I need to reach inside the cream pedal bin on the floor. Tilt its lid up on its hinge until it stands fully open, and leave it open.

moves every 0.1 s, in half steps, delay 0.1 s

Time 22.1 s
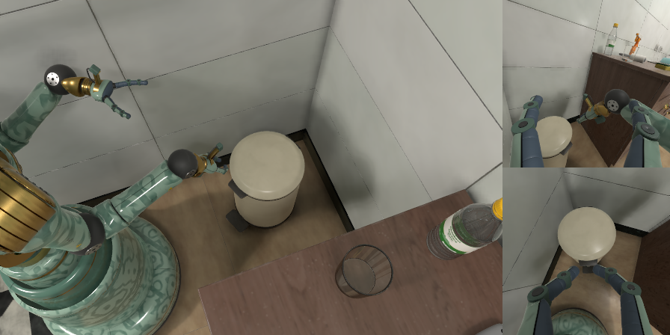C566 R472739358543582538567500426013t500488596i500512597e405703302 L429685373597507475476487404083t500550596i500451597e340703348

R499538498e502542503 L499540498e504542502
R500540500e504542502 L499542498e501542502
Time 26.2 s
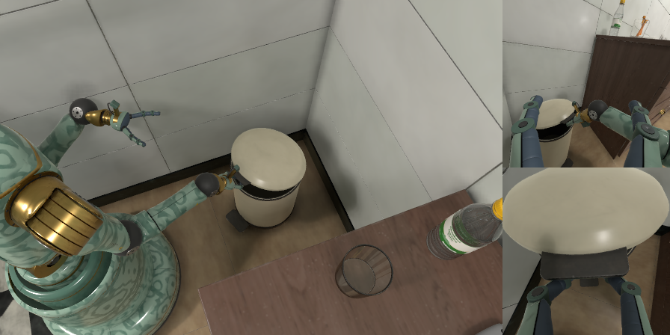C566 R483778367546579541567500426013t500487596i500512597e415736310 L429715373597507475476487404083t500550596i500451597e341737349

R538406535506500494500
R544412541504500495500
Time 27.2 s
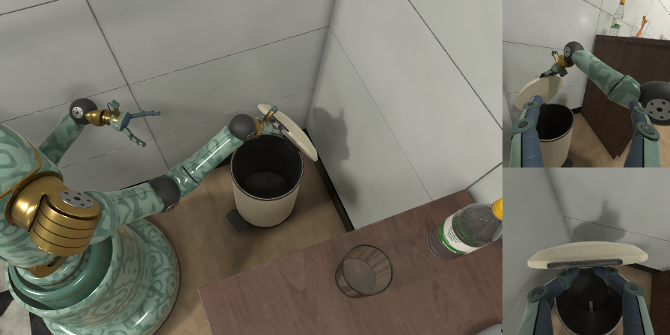C566 R513740394553571547567500426014t500487596i500513596e442718333 L429715373597507475477487404083t500550596i500451597e341737348

R518490517502500499500
R507496507
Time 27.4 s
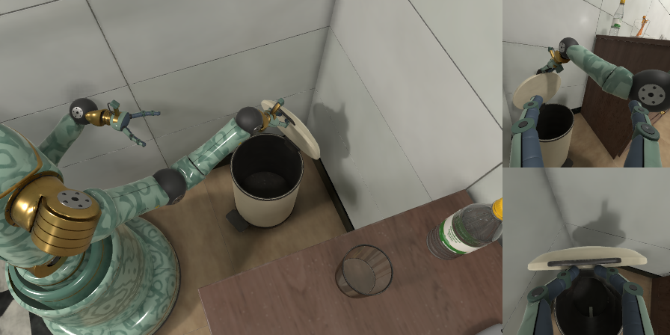C566 R515739395553570547567500426014t500487596i500513597e444715335 L429715373597507475477487404083t500550596i500451597e341737348

hold
hold
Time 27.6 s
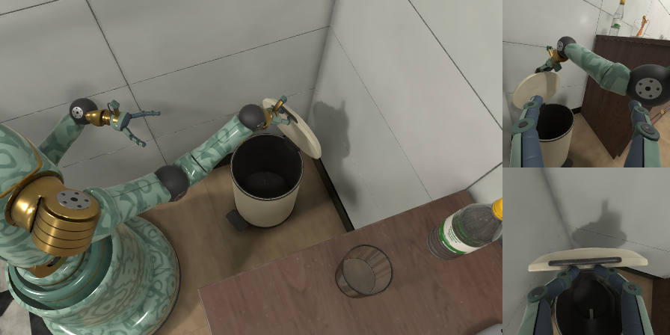C566 R516739396553570548567500426014t500487596i500513597e444715335 L429715373597507475477487404083t500550596i500451597e341737348

hold
R497496499 L500502500
Re504506500 L500508500e492506514
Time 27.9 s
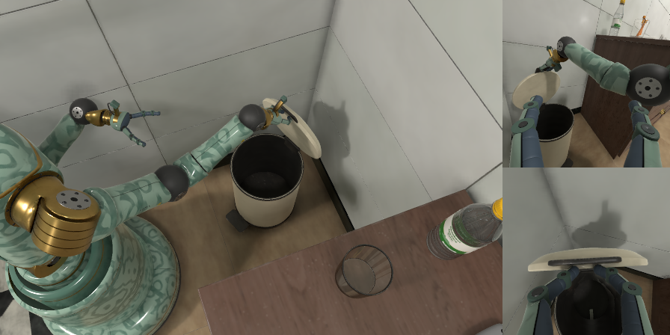C566 R516738396553570548567500426014t500487596i500513597e444715335 L429716373597507475477487404083t500550596i500451597e341737348

R499496498e506516501 L499514498e486514523
R499496498e503524505 L497520499e487522525
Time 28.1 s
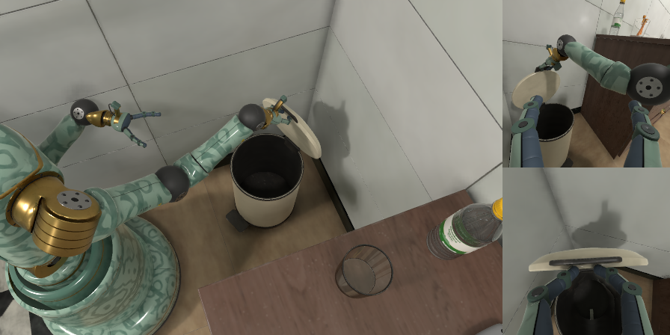C566 R516739396553570548567500426014t500487596i500513597e445717335 L429717373597507475477487404083t500550596i500451597e339738351

Re503528508 L497526499e488528522
Re505534509 L499532498e489532521
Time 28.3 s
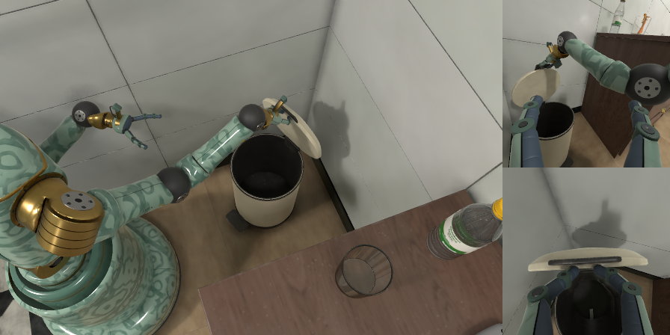C566 R516739396553570548567500426014t500487596i500513597e445720336 L429722373597507475477487404083t500550596i500451597e337741353

Re506536510 L499534498e489536521
Re507536512 L499536498e491538520
